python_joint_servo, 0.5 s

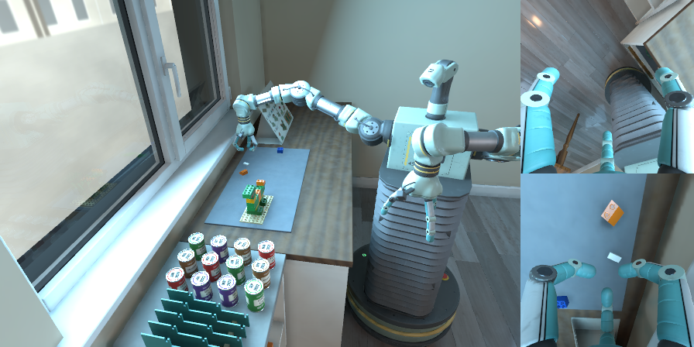R joints 40 117 -78 54 -79 92 -168, 53 -816 103, 1 1 -100, -25 -97 -1, 36, tips 0 -26 133, 22 13 133, -23 13 133. L joints 118 6 -98 72 -100 115 -63, 510 -16 241, 0 0 -100, 0 -100 0, 142, tips 0 82 147, 71 -41 147, -71 -41 147. Torso joints 232. Base. Camera 1325 -52 841, -75 -41 -51, -44 89 -7
right.servo_j([0.697, 2.038, -1.364, 0.935, -1.373, 1.604, -2.941])
right.gripper.move(0.036)
right.move_thumb(0.000, -0.026, 0.133)
right.move_index(0.022, 0.013, 0.133)
right.move_middle(-0.023, 0.013, 0.133)
left.servo_j([2.058, 0.106, -1.717, 1.256, -1.749, 2.008, -1.106])
left.gripper.move(0.142)
left.move_thumb(0.000, 0.082, 0.147)
left.move_index(0.071, -0.041, 0.147)
left.move_middle(-0.071, -0.041, 0.147)
torso.move(0.232)
base.move(0.000, 0.000, 0.000)

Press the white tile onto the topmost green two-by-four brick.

right.servo_j([1.000, 1.935, -1.524, 0.842, -1.561, 1.608, -3.010])
right.move_middle(-0.023, 0.013, 0.132)
left.servo_j([2.059, 0.107, -1.717, 1.257, -1.749, 2.008, -1.105])
